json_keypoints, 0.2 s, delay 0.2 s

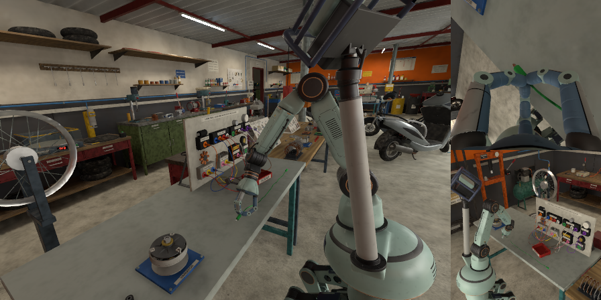R 304 266 844, -8 60 -80, 12 -79 -61, 1, tips 0 -7 130, 9 3 133, -9 3 133. Base. Camera -142 843 1333, 64 -72 -28, -76 -65 -5
{"arm": {"points": [313.5, 193.6, 939.8, 302.8, 274.0, 850.7, 305.3, 257.4, 837.9], "thumb": [0.0, -7.1, 130.3], "index": [8.9, 3.2, 132.6], "middle": [-8.5, 3.0, 132.7]}, "base": [0.0, 0.0, 0.000]}

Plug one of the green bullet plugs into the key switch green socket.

{"arm": {"points": [327.6, 147.1, 992.8, 333.6, 226.1, 902.2, 332.9, 210.1, 890.3], "thumb": [0.0, -1.2, 127.4], "index": [-3.0, -1.6, 124.3], "middle": [3.5, -1.9, 124.4]}, "base": [0.1, 0.0, 0.000]}
